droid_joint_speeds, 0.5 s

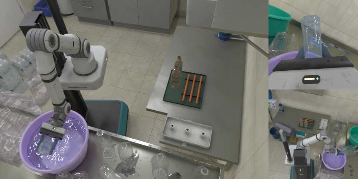R joints 93 40 131 6 -73 151, 1 -599 944, -16 -98 -13, -88 8 47, 49. Torso joints 478. Camera 526 -988 1892, -10 62 -78, 99 7 -8

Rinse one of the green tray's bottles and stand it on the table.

[-0.03, -0.12, 0.02, 0.04, 0.22, -0.69, 0.58, 0.000]
